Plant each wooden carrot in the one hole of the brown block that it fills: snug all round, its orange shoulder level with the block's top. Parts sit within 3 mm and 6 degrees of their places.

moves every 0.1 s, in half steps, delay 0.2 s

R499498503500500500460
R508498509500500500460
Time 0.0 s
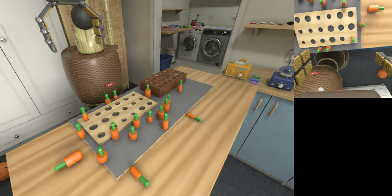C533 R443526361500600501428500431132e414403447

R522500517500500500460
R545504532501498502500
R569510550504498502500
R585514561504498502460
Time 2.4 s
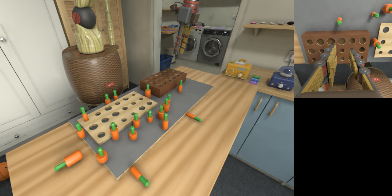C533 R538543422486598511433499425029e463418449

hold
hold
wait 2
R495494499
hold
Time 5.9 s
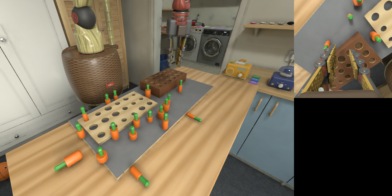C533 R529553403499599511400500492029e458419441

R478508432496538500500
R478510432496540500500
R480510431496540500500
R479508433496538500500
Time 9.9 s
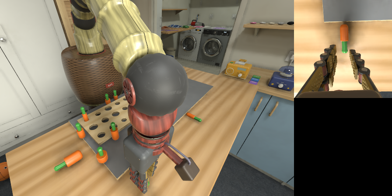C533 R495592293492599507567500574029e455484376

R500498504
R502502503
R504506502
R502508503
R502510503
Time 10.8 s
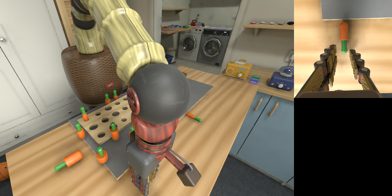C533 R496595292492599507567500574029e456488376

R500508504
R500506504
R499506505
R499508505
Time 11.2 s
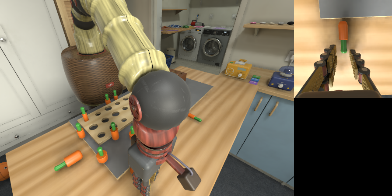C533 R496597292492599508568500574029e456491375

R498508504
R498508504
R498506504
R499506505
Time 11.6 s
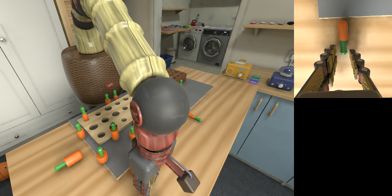C533 R497600292492599508568500574029e456492375

R500506504
R499496505
hold
hold
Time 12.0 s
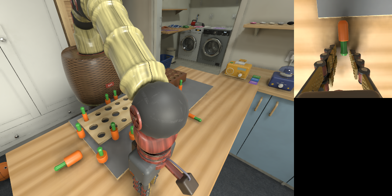C533 R496601292492599507568500573029e456494375

hold
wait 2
R501494506
R501494506497500499471
hold
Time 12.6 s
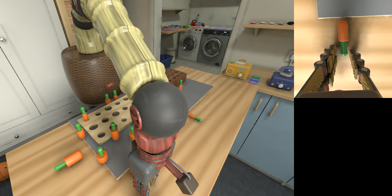C533 R496601292492599508568500574029e456493375

R499494505
R499496505
hold
hold
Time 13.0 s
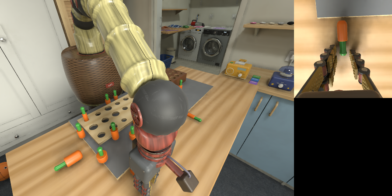C533 R497601293492599507568500574029e457491375

hold
hold
hold
hold
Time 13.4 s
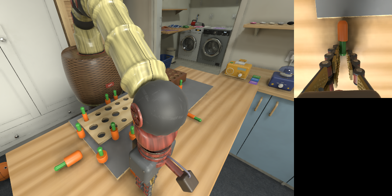C533 R497601293492599507568500574014e457491375

hold
hold
R499478505
R499458505499498498500
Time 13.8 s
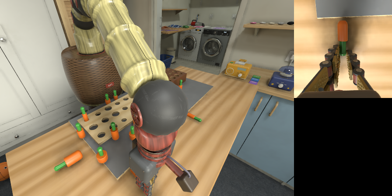C533 R497601293492599507568500574014e457491375

R502428511493490492500
R502412520488484484500
R507406540486482480500
R510414559486480480500
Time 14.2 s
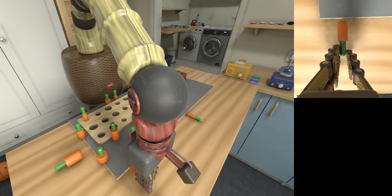C533 R497594293494600505566500576014e456482377

R517432579487480478500
R519448594487480478500
R521466606488478477500
R522476610489478474500
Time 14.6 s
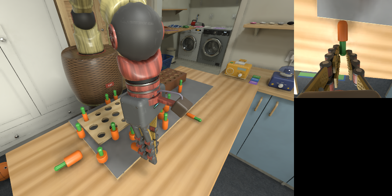C533 R500577304510599493554501584014e450453390

R523484612491478473500
R521488613491476473500
R521488613494476474500
R521488613494478474500
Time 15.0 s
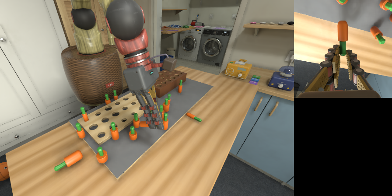C533 R505572326529595485541502591014e445436406

R523488612494478471500
R523488612494476471500
R523488612496476470500
R525486611498476469500
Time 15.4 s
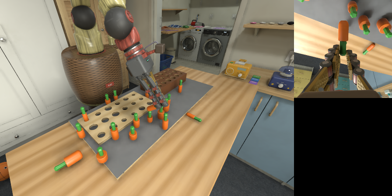C533 R510570350548586485526502596014e439432420

R526486613499476471500
R526486613499476471500
R524486614500476469500
R524486614502474468500
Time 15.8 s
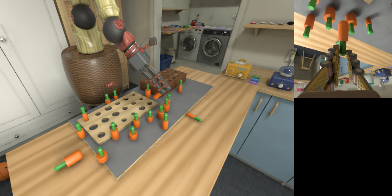C533 R515568373566574491510502599014e431436435

R523486612502474468500
R523486612505476469500
R521484613505476469500
R522484615508476470500
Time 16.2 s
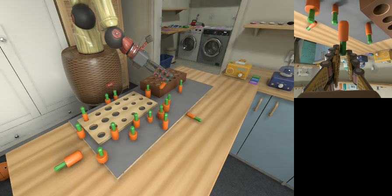C533 R521566397581559503494503600014e427440444

R522484615508474470500
R521484613508474470500
R521484613509476469500
R521486613510476471500
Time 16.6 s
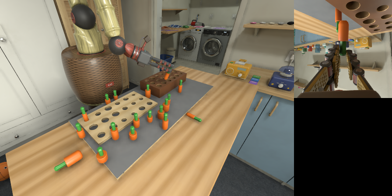C533 R526564421589542519479502598014e428445448

R519496610511476472500
R518510604512476474500
R511520577512480477500
R504524542507488484500
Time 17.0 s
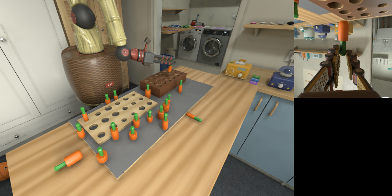C533 R531563444591523535463503593014e435452448

R499518514505494492500
hold
Re575484446
hold
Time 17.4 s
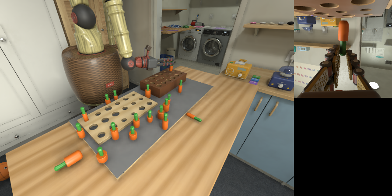C533 R533568455589511544455503589014e445461444

Re571482448
hold
R499498498e509504492
R500500496e513506490
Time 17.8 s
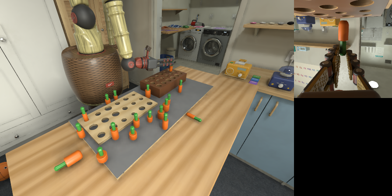C533 R533568455589511545455502589014e445461444

R500502493
R500504493
R498504497
R497504499
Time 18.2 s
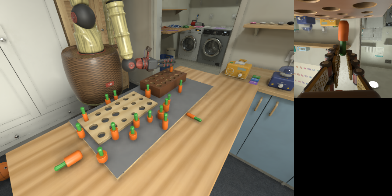C533 R534569454589510545455502589014e447462442

R497504499
R497504499
R498504501
R498506501
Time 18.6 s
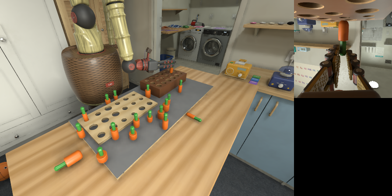C533 R534571453589510545455502589014e447463441

R497508502
R496508500
R496508500
R497508499498500501500
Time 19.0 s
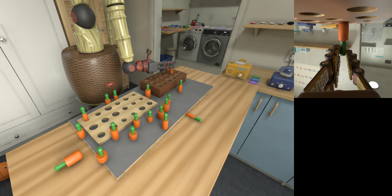C533 R534573454589510545455502589014e448465441

R498506501493500509500
R498504501491500517500
R497504502489502521500
R497504502489500521500
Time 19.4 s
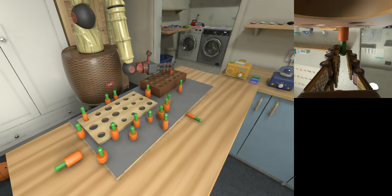C533 R534575454588513545455503589014e448465441

R497504502489500521500
R498504501490500522500
R498504501490500522500
R498504501489500521500
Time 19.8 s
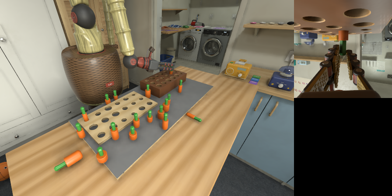C533 R534576454586527543455503589014e447457444

R497506502489500521500
R498504501489500521500
R498504501489500521500
R499504503490500518500
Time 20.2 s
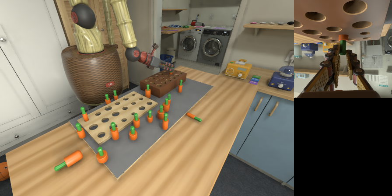C533 R534578454581543540455502589014e445450448

R497506502494502513500
R497508502
R498510501
R497496499500500500500
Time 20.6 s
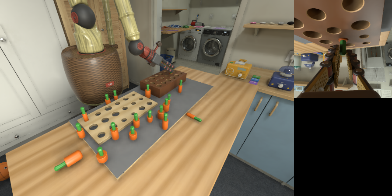C533 R534580454574557536455502589014e445445451

hold
hold
hold
hold
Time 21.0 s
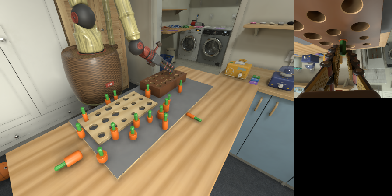C533 R534581454574557536455502589014e445445451

hold
R498496501502498499515
hold
hold
hold
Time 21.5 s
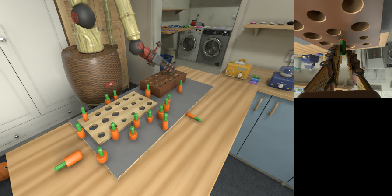C533 R534581454574557536454502589014e445445451

hold
hold
hold
hold
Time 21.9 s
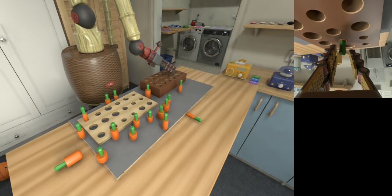C533 R535581455574557537454502589029e446445450

R496482500
R495466499498496501500
R485458483497484507500
R472464465493472511500
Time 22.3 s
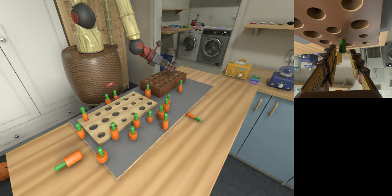C533 R534579454574557537454502589029e445445451

R463476450491466512500
R460486445489464513500
R456494442489464513500
R454496443489464513500
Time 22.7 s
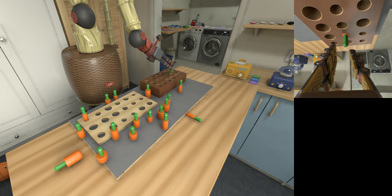C533 R530573449563563545440503580029e444437446

R454498443488464512500
R454500443487464513500
R456502442486464511500
R456502442486464511500
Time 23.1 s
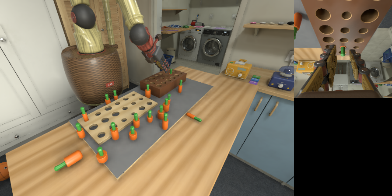C533 R520572435542572554420502560029e446435438

R456502442486464508500
R455502441485464506500
R455502441484464508500
R456502442482464506500
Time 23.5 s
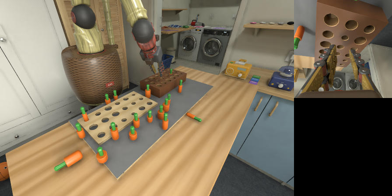C533 R511573423524580556407501538029e448435432

R456500442484462505500
R456502442483462503500
R458502441483464503500
R456502442483464503500
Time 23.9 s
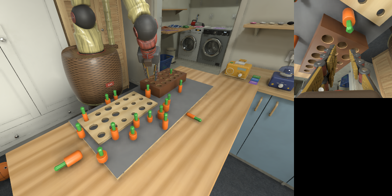C533 R503573413509585551401501516029e448435428

R455500441484464500500
R457500440483464499500
R458500441483464499500
R458500441483464499500
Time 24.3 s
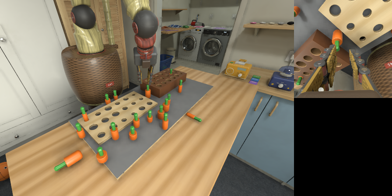C533 R493574399495591540401500487029e448435426

R458502441484464496500
R458502441485462495500
R458502441485462495500
R458500441485464495500
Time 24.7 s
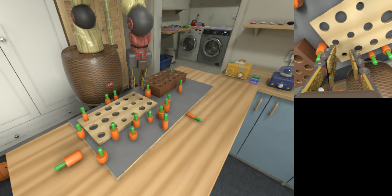C533 R484575387489595528408500462029e445434425

R458500441486464492500
R458500441486464492500
R458502441486464492500
R458502441487464489500
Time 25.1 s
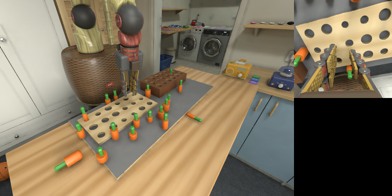C533 R475576375488598515421500439029e441433425

R461500442488464488500
R459500443489464490500
R459500443491464489500
R459500443490464487500
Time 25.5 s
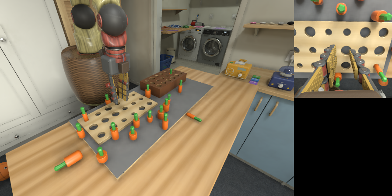C533 R467576363493600505439500421029e435432423

R461500442492464486500
R460500445493464488500
R462500444495466487500
R462500444494466485500
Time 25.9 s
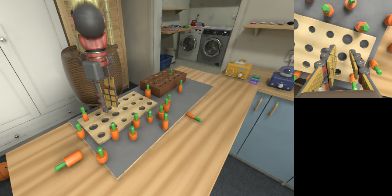C533 R459577352501600499459500409029e429432420

R462498444494464485500
R460498445496464486500
R460500445499464487500
R460500445498464485500
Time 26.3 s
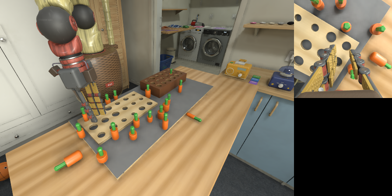C533 R450577338514599497486499401029e422435414

R461500446498464485500
R462498448501466486500
R464500447503466486500
R463500445503464486500
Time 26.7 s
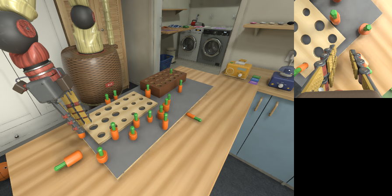C533 R441578326525597502512499401029e415441405

R462504448503464486500
R462506448503466486500
R463512450505466485500
R463516450506466487500
